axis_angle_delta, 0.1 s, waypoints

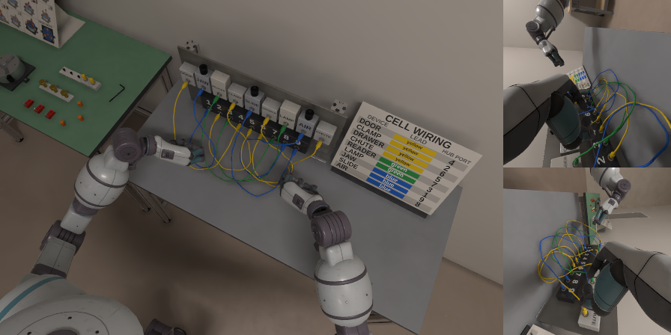R 757 -177 242, 79 8 -61, -7 100 3, 6, tips 24 40 133, 26 77 135, 9 55 93. L 729 218 191, 79 -8 -61, 7 100 -4, 6, tips 24 -40 133, 26 -77 135, 9 -55 93. Base. Camera 300 -236 1279, 37 20 -91, 46 -89 0

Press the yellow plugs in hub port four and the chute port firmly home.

right position: -2.0 -0.3 -0.3; rotation: 0.51 0.40 0.76 1.2; gripper: 0.6; thumb: 0.0 0.0 0.0; index: -0.1 0.0 0.1; middle: 0.0 0.0 -0.1
left position: -1.6 2.3 0.3; rotation: 0.36 -0.01 0.93 3.3; gripper: 0.6; thumb: 0.0 0.0 0.0; index: 0.0 0.0 0.0; middle: 0.0 0.0 0.0
base: 0.0 0.0 0.0
